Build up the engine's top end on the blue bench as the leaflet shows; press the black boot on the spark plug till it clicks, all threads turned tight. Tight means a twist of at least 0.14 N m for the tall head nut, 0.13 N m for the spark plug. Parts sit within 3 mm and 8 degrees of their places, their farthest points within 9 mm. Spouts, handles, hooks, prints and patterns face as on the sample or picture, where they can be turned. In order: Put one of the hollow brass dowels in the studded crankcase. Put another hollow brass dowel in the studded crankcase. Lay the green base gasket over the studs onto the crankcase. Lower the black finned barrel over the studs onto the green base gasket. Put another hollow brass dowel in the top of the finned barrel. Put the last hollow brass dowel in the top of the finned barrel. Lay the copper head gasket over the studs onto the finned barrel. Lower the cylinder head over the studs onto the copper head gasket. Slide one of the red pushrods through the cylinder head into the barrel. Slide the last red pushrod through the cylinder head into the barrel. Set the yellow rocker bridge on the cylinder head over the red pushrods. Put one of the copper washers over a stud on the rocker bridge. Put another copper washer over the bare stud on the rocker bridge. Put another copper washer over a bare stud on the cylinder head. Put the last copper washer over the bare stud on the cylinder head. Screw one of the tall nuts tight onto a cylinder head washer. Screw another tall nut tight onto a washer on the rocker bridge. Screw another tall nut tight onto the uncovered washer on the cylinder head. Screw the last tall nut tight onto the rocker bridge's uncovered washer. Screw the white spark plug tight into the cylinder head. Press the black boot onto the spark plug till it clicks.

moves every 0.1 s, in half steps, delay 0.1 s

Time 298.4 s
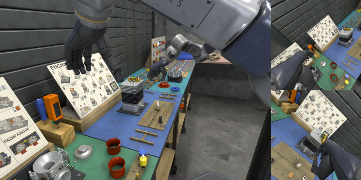C522 R525565451501600501405500530005t518532606i518560608m507545565r490542558l478541552e604537498 L479521339512598513572500431096t515523617i521383618m504383619r487383615l472385594e553510291

R399482498499476502500
R403484498499478502500
R413488501499478502500e448462488
R437500501499484502500e465474490
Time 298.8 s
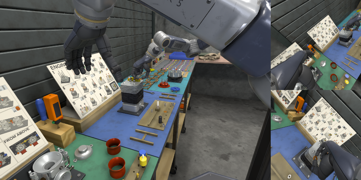C522 R503561450501600500401501512005t518532606i518560608m507545565r490542558l478541552e590528496 L479521339512598513572500431096t515523617i521383618m504383619r487383615l472385594e553510291

R471520504e488496492
R496524505
R503514504
hold
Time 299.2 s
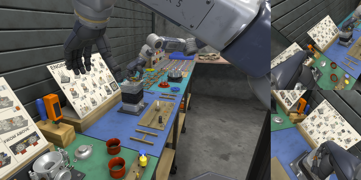C522 R496564450500600500400500507005t518532606i518560608m507545565r490542558l478541552e585526495 L479521339512598513572500431096t515523617i521383618m504383619r487383615l472385594e553510291

hold
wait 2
R504498502
hold
R503500504500498500500
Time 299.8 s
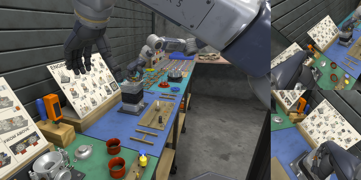C522 R496564450500600500400500507005t518532606i518560608m507545565r490542558l478541552e586526495 L479521339512598513572500431096t515523617i521383618m504383619r487383615l472385594e553510291

R503504504
R504508502
R504510502
R504510502
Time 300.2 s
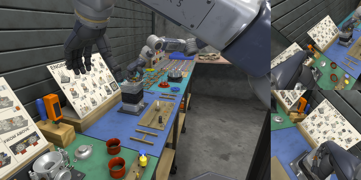C522 R496565450500600500400500506005t518532606i518560608m507545565r490542558l478541552e586526495 L479521339512598513572500431096t515523617i521383618m504383619r487383615l472385594e553510291

R504510502
R504510502
R504510502
R504510502
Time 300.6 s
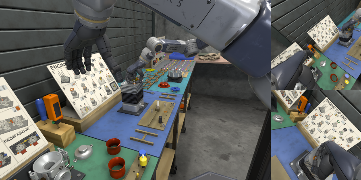C522 R496568450500600500400500506005t518532606i518560608m507545565r490542558l478541552e587528494 L479521339512598513572500431096t515523617i521383618m504383619r487383615l472385594e553510291

hold
hold
Rt499502499i500496499
R502498501t500501500i500499500
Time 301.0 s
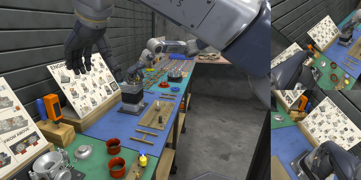C522 R497569450500600500400500506005t518532606i518560608m507545565r490542558l478541552e587528494 L479521339512598513572500431096t515523617i521383618m504383619r487383615l472385594e553510291

Rt500499500i500501500
Rt500497500i500502500
R504498502t500496500i500504500
Ri499505500m500499503r500500502l500500502
Rt500498500m500499506r500499504l500499504
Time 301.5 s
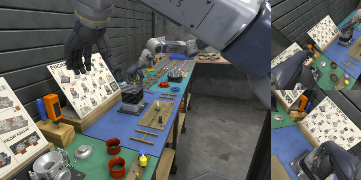C522 R496569450500600500400500506009t517530607i518562608m507545565r490542558l478541552e587528494 L479521339512598513572500431096t515523617i521383618m504383619r487383615l472385594e553510291

Rm500499507l500499503
R502494501t500498500i500502500m500500506
R502476501499502502500i500502500r500500502l500500502
R504456500499506502500r500500502
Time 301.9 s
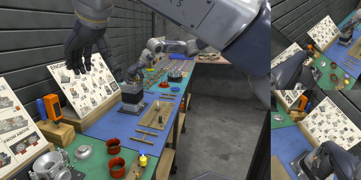C522 R497569450500600500400500506012t518527607i517566608m507543572r490541561l478540556e587528494 L479521339512598513572500431096t515523617i521383618m504383619r487383615l472385594e553510291

R512442499500518500500m500500501r500500502
R521440497500528500500r500500502l501500502e479476499
R545474493500534500500r500500502e496496498
R572516488501534498500e518526495
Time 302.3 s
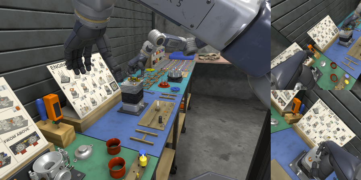C522 R498557450499600500402499519014t518526607i517567608m507543574r490541564l478540558e584524494 L479521339512598513572500431096t515523617i521383618m504383619r487383615l472385594e553510291

R587540486500534500500r500499501l500499501e530544492
R590546488500534500500r500499501e535548488
R590548488501534498500e535546483
R589550485501534498500e535546479
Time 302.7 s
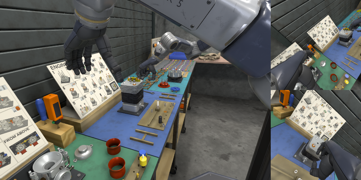C522 R516564447499600500410499544014t518526607i517567608m507543574r490540566l478539559e590533493 L479521339512598513572500431096t515523617i521383618m504383619r487383615l472385594e553510291

R589550485501534498500e535548477
R587550486501534498500e537546473
R574558489500534500500e538542472
R558566490500534500500e534538470
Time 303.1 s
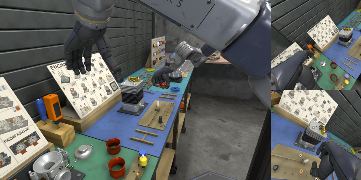C522 R535574444500600500425500566014t518526607i517567608m507543574r490540566l478539560e599543488 L479521339512598513572500431096t515523617i521383618m504383619r487383615l472385594e553510291

R538574494501532498500e527532466
R521578497501530498500e520526467
R509578500500528500500e513522468
R504572502500524500500e508518470
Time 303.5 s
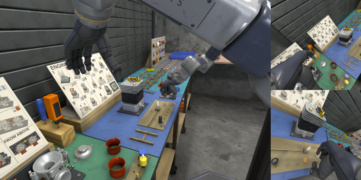C522 R543591442500600500444499583014t518526607i517567608m507543574r490540566l478539560e606550482 L479521339512598513572500431096t515523617i521383618m504383619r487383615l472385594e553509291

R502556501500516500500e504512478
R503536499500508500500e503506488
R503516499
R504504502
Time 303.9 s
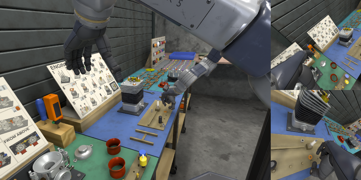C522 R543603442500600501455499590014t518526607i517567608m507543574r490540566l478539560e607553477 L479521339512598513572500431096t515523617i521383618m504383619r487383615l472385594e553510291

hold
hold
R491504505500508500500
R484512506498514499500
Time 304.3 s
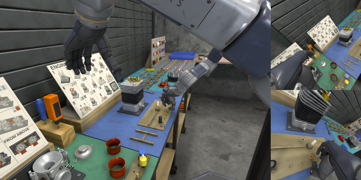C522 R544604442500600501456499590014t518526607i517567608m507543574r490540566l478539560e608553477 L479521339512598513572500431096t515523617i521383618m504383619r487383615l472385594e553510291

R488518506498512499500
R493520505499508502500
R498522504
R502520501
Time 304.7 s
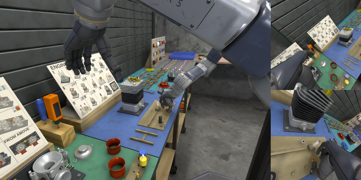C522 R540608443500600500464500593014t518526607i517567608m507543574r490540566l478539560e605553474 L479521339512598513572500431096t515523617i521383618m504383619r487383615l472385594e553510291

R503512499
hold
hold
Rt500505500i500496500
Ri500495500
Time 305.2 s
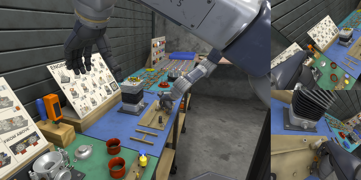C522 R540611443500600500464500593014t518526607i517567608m507543574r490540566l478539560e606554473 L479521339512598513572500431096t515523617i521383618m504383619r487383615l472385594e553510291

hold
Rt500502500i501495500
Ri501495500
Rt500502500i501495500
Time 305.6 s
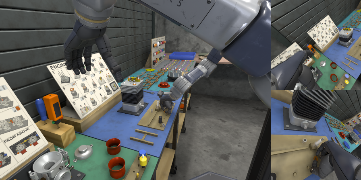C522 R540611443500600500464500593007t518531607i518562608m507543574r490540566l478539560e606554474 L479521339512598513572500431096t515523617i521383618m504383619r487383615l472385594e553510291

Rt500503500i500495500
Rt500500499i500499499
Rt500503497i500497497m500500498r500501498l501501498
Rm500500497r500500497
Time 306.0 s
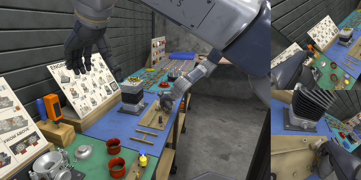C522 R540611443500600500464500593005t517531608i518559609m507543574r490540566l478539560e606554474 L479521339512598513572500431096t515523617i521383618m504383619r487383615l472385594e553510291

Rt501505498i501495498m500500497l501501497
Rm500500497r500500497
Rt500503499m500500497r500500497l500500498
Rm500500497l500500498
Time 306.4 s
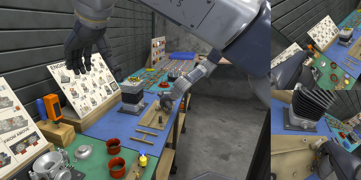C522 R540611443500600500464500593005t518532607i518560608m507544571r490540563l479540557e606554474 L479521339512598513572500431096t515523617i521383618m504383619r487383615l472385594e553510291

Rm500500497r500500497l500500498
hold
Rm500500497r500501498l500501498
R502502501
hold
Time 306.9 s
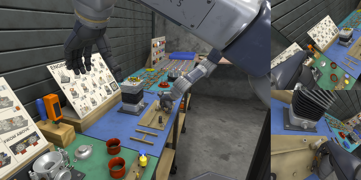C522 R540611443500600500464500593005t518532607i518560608m507544566r490541559l478540554e606554474 L479521339512598513572500431096t515523617i521383618m504383619r487383615l472385594e553510291

R504502502m500501499r500501499l500501499
hold
hold
R502482501
R502460501500496500500
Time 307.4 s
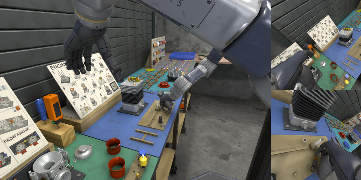C522 R540611443500600500464500593005t518532607i518560608m507545564r490542558l478542552e606554474 L479521339512598513572500431096t515523617i521383618m504383619r487383615l472385594e553510291

R503432504500488500500e490488522
R504412502500482500500e486482529
R502400501500478500500e482480529
R499396502500476500500e475476528
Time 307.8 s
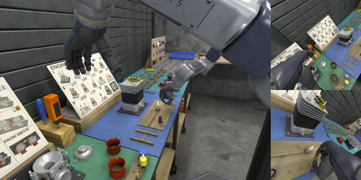C522 R540594443500600500454500589005t518532607i518560608m507545564r490542558l478542552e604552478 L479521339512598513572500431096t515523617i521383618m504383619r487383615l472385594e553510291

R488396506500474500500e467468528
R472402507500472500500e458460527
R447420513500470500500e453454524
R424440519500470500500e454452522
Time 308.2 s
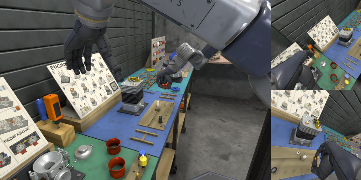C522 R535572445500600500437500578005t518532607i518560608m507545564r490542558l478542552e597545484 L479521339512598513572500431096t515523617i521383618m504383619r487383615l472385594e553510291

R407460522500472500500e458454518
R400476523500474500500e461458512
R399486525499476502500e465460508
R399488525499476502500e465462503
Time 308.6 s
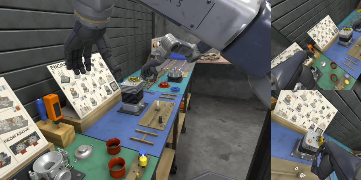C522 R514564449501600500422501562005t518532607i518560608m507545564r490542558l478542552e588535488 L479521339512598513572500431096t515523617i521383618m504383619r487383615l472385594e553510291

R399486525499476502500e463460498
R401488526499476502500e461460493
R408490525499478502500e464464487
R422494520498482504500e469470485
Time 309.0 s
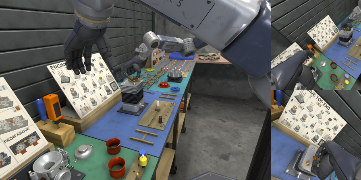C522 R491561454501600500412501547005t518532607i518560608m507545564r490542558l478542552e579525488 L479521339512598513572500431096t515523617i521383618m504383619r487383615l472385594e553510291

R454510513500490504500
R486524507501496503500
R501522503
hold
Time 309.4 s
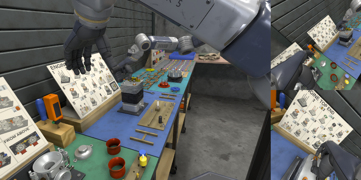C522 R482564456500600500408500540005t518532607i518560608m507545564r490542558l478542552e575522485 L479521339512598513572500431096t515523617i521383618m504383619r487383615l472385594e553510291

hold
hold
hold
R502502501
R504506502
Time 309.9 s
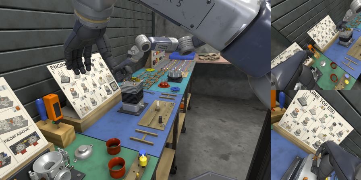C522 R482565456500600500408500540005t518532607i518560608m507545564r490542558l478542552e575522485 L479521339512598513572500431096t515523617i521383618m504383619r487383615l472385594e553510291

R504508502
R504508502
R504508502
R502508501
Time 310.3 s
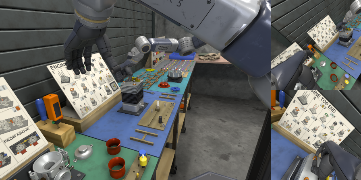C522 R482567456500600500409500540005t518532607i518559608m507545564r490542558l478542552e576523485 L479521339512598513572500431096t515523617i521383618m504383619r487383615l472385594e553510291

R502508501
R504508502
R504506502
R504506502500502500500
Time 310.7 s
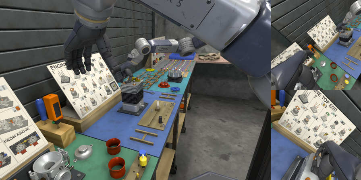C522 R482569456500600500409500540005t518532607i518559608m507545564r490542558l478542552e576524484 L479521339512598513572500431096t515523617i521383618m504383619r487383615l472385594e553510291

hold
hold
Rt499503499i501496498
R504498502t499501499i500499499
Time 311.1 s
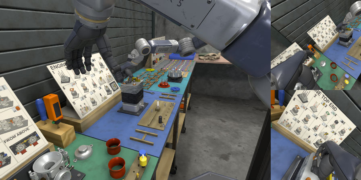C522 R482569456500600500409500541005t518532607i518559608m507545564r490542558l478542552e576524484 L479521339512598513572500431096t515523617i521383618m504383619r487383615l472385594e553510291

Rt500499500i500501500
R502498501t500497500i499502500
Rt501495501i500504500
Rt500496500i499507500m500499503r500500502l500499502
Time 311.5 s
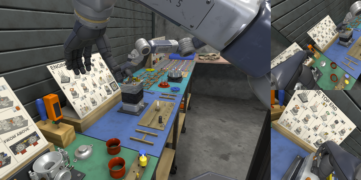C522 R482569456500600500409500541007t518530607i518561608m507545564r490542558l478542552e576524484 L479521339512598513572500431096t515523617i521383618m504383619r487383615l472385594e553510291

Ri500505500m500500506r500499504l500498503
Rt499500499l500499502
Rm500500506l501498503
Rm499499504r500500502l501499503 Lt500499501i499502502m500507501r500502501
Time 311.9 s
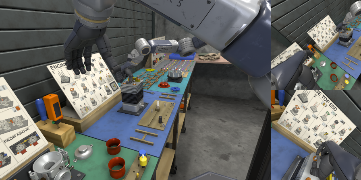C522 R482569456500600500409500541013t517527607i518566608m507544570r490541561l478540555e576524484 L479521339512598513572500431096t515523617i521383618m504383619r487383615l472385594e553510291

Rm499499503 Lt500496503i497505504m500533500r500518503l500509506
Rm500500502r500500502 Lt500492505i495509505m501563479r501561491l503538512
Rr500500502l500500502 Lt500490505i495510505m502561463r502573464l506568495
Lm503539461r502553452l507565464
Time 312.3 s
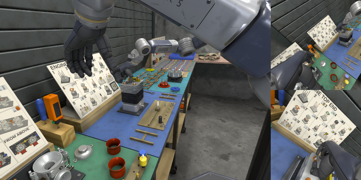C522 R482569456500600500409500541012t517527606i518566608m506543574r490541564l479539558e576524484 L479521339512598513572500431093t515518621i518389622m503432611r488423616l473408605e553510291

Rr500500502 Lr502521463l504538456
Lm500504491r501503482l502510470
Lm500502493r501501493
R504494502 L505500504t500496501i499504501m500501495r500500495l500500495
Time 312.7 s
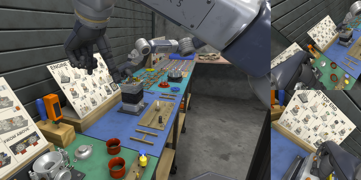C522 R482569456500600500409500541012t517527606i518566608m507544574r490541566l479539559e576524484 L479521339512598513572500431071t515512623i516396624m506456579r490460570l479461563e553510291

R504474502 L511510519499504502500t500489501i499512501
R506454505499498502500 L518524537499508502500t500489501i500512501
R528442525497496501500 L525538559499512502500t500487500i500509499
R551438547496494500500e537492553 L532550573498514504500t500488500i500508499e502534514
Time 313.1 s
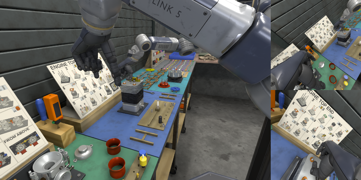C522 R483562457499600500408500540012t517527606i518566608m507544574r490541566l479539559e576523485 L481525344512599512569500428054t515502624i515409626m506457574r490460566l478461560e553512291

R563442559496492500500e548496561 L536554582497514505500t500487500i500511500e504536515
R567446563496492500500e555500557 L536556582498514504500t500487500i500513500e499538520
R569446564496492500500e557500552 L535556579498516504500t500488500i500512500e497538525
R567446563497492501500e558498545 L534556578498516504500t500490500i500512500e496536527
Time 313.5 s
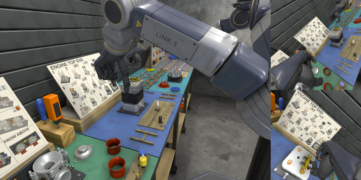C522 R496549470499600496406500535012t517528606i518566608m507544574r490541566l479539559e586523498 L488538362510599509561501421033t515487624i515421625m506457574r490460566l478461559e554520295

R568448561497492501500e558496541 L535558579498516504500t500491500i500511500e493534528
R567446563496492500500 L535558579500516504500t500492500i500505500e491530529
R569446564496492498500 L535556581500516504500t500501500
R569446564496494498500 L535556581498516504500t501490498i502513497m500500499r500500499l501499499
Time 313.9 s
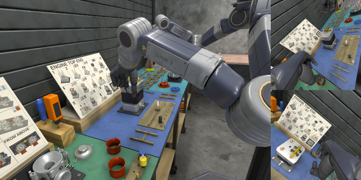C522 R511538484498600494404500529012t517528606i518566608m507544574r490541566l479539559e600522508 L495551380509599507550502413017t515476624i515432625m506457574r490460566l478461559e553528301

R567446563496494500500 L535556579498516504500t500498500i500502500m500499500r501500500l501500500
R566446562496492500500 L535556579500514504500t501489498i501510498m500500499r500500499
R566448561496492500500e551482524 L534556578499514506500t502476492i503520492m500500497r500500497l500500498e484522539
R566448561497492501500 L534556578497516505500t499501501i499497501m500500501r500500501l500500501e479516539
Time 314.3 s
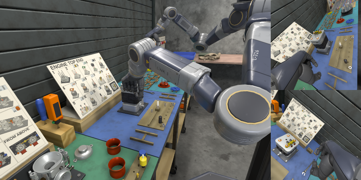C522 R526526499499600491403501524012t517528606i518566608m507544574r490541566l479539559e612520514 L502564398507600505539502408007t516470623i516439624m506457573r490460565l479461559e550535309

R567446563497492501500 L534556578498516504500r500500501l500500501e480518546
R567446563496494500500 L535558579498516504500m500500502e481518549
R566446561496494500500 L534558578500516504500t500506501i499494501e482516551
R566448561496492500500 L534556576500514504500e481516553
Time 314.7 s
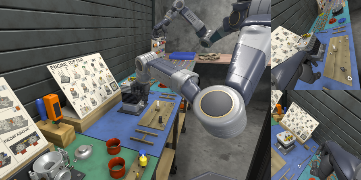C522 R540514513498599488402500519012t517528606i518566608m507544574r490541566l479539559e623516518 L509577416504600502527501404011t515472625i515435626m506456574r490460566l479461560e545539319

R566448561497492501500 L534556576500514504500
R566446561497492501500 L533556575500516504500
R565446560496492498500e542448514 L531552570498514504500
R565448558496494498500e553432514 L525548559498512504500
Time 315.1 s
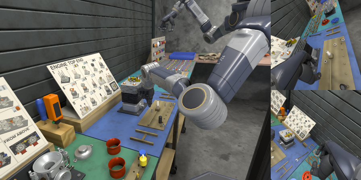C522 R554502527498599485401500512012t517528606i518566608m507544574r490541566l479539559e630510521 L516590433502600500516500401012t515473624i515434625m506457574r490460566l479461560e541542331

R563452554497494501500e547440509 L518540537501508503500
R554460546497494501500e539452503 L509530518
R536480531497496501500e529466500 L503516504
R521498517e521484499
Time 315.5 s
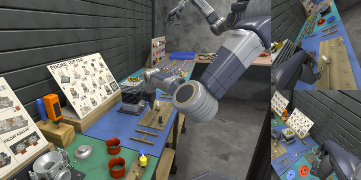C522 R567493539499598483400500508012t517528606i518566608m507544574r490541566l479539559e641497523 L519598441500600500511500401012t515473624i515434625m506457574r490460566l479461560e540543340

R510504507
hold
hold
hold
hold
